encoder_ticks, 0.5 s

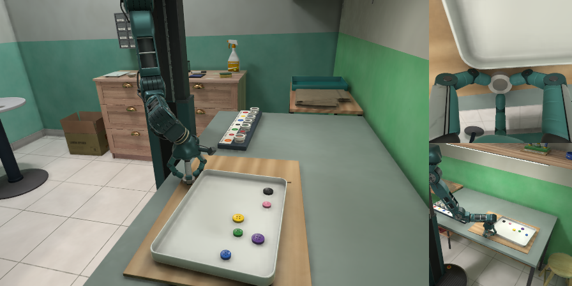R joints -28 21 69 38 -104 73, 392 242 17, 0 0 -100, 77 -64 0, 38, tips 0 -27 136, 23 13 137, -24 14 136. Torso joints 844. Base. Camera 1164 508 509, -89 -20 -41, -20 98 -4
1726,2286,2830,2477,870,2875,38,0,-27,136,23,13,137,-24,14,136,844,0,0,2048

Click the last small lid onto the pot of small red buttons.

1726,2286,2829,2477,870,2875,22,0,-21,133,13,8,132,-14,8,131,843,0,0,2048
